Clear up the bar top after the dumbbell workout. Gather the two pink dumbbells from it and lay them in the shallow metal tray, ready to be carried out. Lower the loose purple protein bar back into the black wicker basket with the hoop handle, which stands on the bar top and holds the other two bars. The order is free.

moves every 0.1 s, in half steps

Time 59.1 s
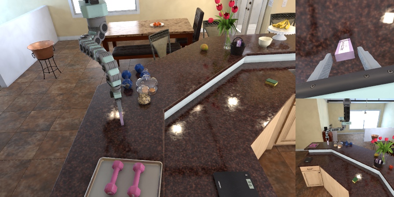C536 R440718526500600500527500404066e410630569

R500530500
R500514498
hold
hold
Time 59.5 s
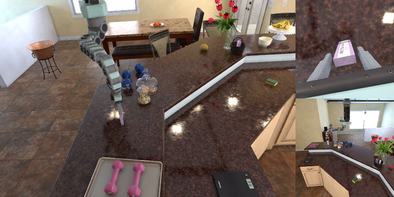C536 R439723526500600500526500403066e410632569

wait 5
R502498498
hold
hold
hold
R500500500500500500460
R500500500500500500460
R500500500500500500460
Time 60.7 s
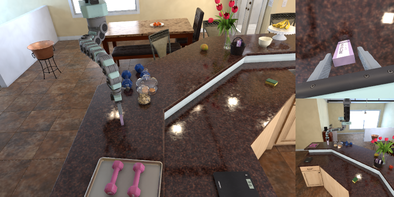C536 R440722525500600500526500403066e410632569

hold
hold
R500500500500500500460
R500500500500500500460
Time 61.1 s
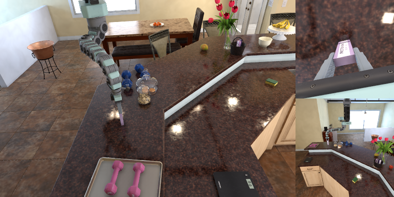C536 R440722525500600500526500403046e410632569

R500500500500500500490
R500496500500500500490
R500488500500500500490
R500470500
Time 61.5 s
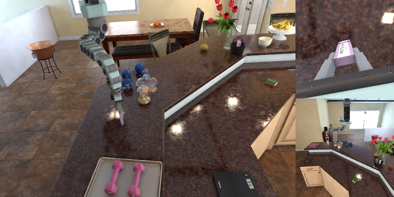C536 R440721526500600500526500403045e410631569

R500452500
R498438502502486500500
R498434504502464500500
R500432504502446500500
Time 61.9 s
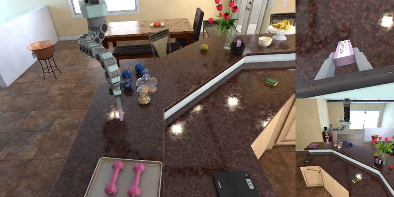C536 R440709526500600499537499407045e408626571

R499436506502438502500
R499438506502436500500
R499438506502434500500
R498440504502434500500
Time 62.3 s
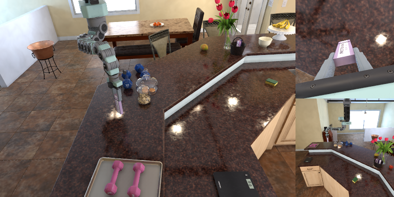C536 R439695527501600499574499433045e407620571

R499440506502434502500
R501438506502434500500
R500438504502436500500
R499446506502442502500
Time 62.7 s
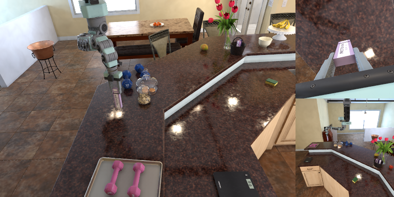C536 R439682528500600500596499473045e406613571

R498456504500450502500
R498468504502462500500
R500478504502476500500
R502486502500488500500
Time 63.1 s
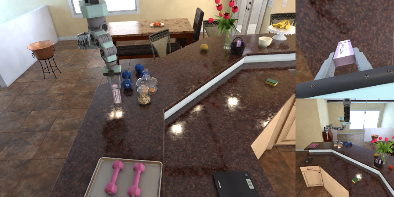C536 R439675528500600500600500501045e406609571

R500494500500494500500
hold
hold
hold
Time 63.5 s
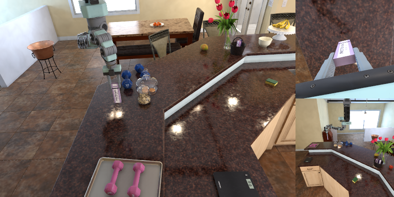C536 R439674528500600500600500504045e406608571

B501500501
B504501503
B508501507
B512502511
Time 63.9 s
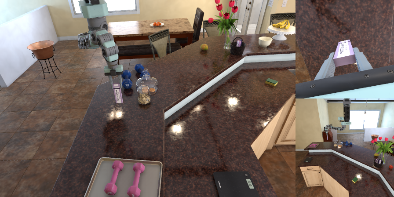C536 R442674527500600500600500505045e408608570

B516503515
B520504518
B523504521
B527505525
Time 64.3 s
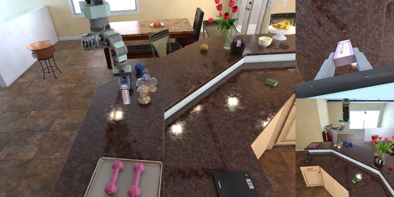C536 R455674524500600500599500510045e420608564

B531506529
B535506532
B538507535
B541508538
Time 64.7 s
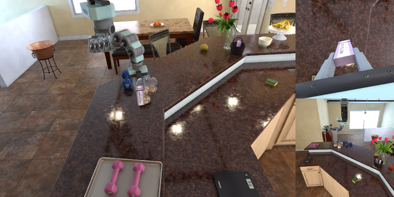C536 R483674518500600500598500521045e441608555

B544509541
B548510544
B551511547
B553511550
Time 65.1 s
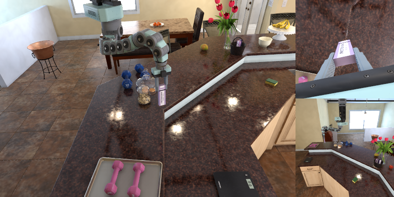C536 R520674515500600500594500535045e471608546

B556511552
B559512554
B561513557
B562514559
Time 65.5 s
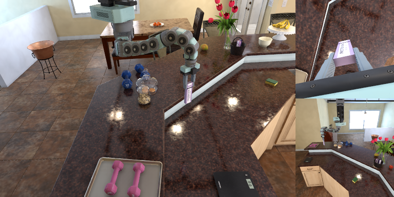C536 R558674518500600500588500548045e510608541

B564514560
B567515562
B568515563
B569515564
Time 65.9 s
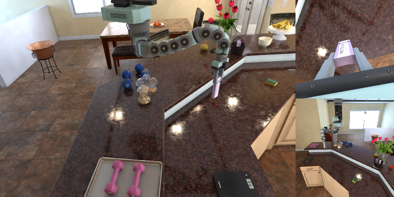C536 R607674530500600500577500564045e555608544

R500500500 B570515566
B572516567
B572516567
B572516567
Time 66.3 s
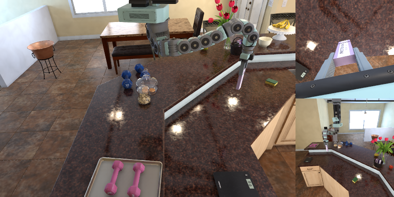C536 R661674556500600500560500580045e602608556

B573517568
B573517568
B572516567
B572516567
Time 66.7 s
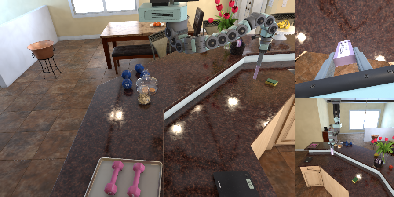C536 R703674590500600500542500591045e646608578

B572516567
B571516566
B569515565
B568515564
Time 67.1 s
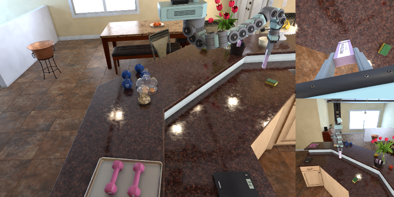C536 R734674626500600500525500597045e683608607

B567515562
B566514561
B564513559
B561513557
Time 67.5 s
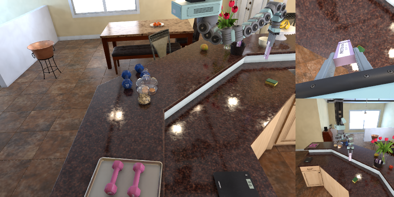C536 R760674674500600500505500600045e712608641

B559513555
B557512553
B554511551
B551510548
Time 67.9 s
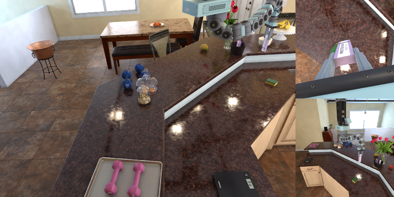C536 R773674714500600500488500599045e732608675

B549510545
B546509542
B542508539
B539508536
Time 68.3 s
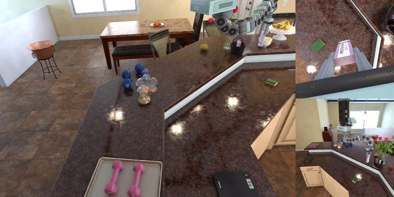C536 R779674747500600500476500597045e743608703

B536507533
B532506530
B528505527
B525505523
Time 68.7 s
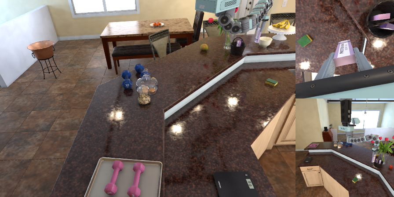C536 R781674770500600500467500594045e749608725

B521504519
B517503516
B513502512
B509501508
